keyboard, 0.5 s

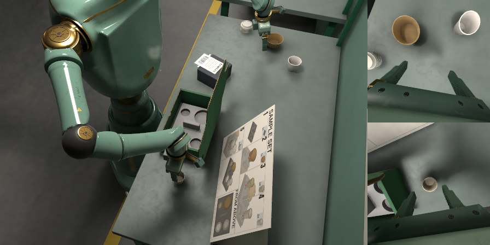R -39 1069 521, 0 100 0, -29 0 -96, 66. L 346 1046 1164, 17 99 0, 2 0 -100, 103. Base. Camera 1155, -1 83 56, 100 2 0

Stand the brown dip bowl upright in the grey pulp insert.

L> d79 f12 w74 q9
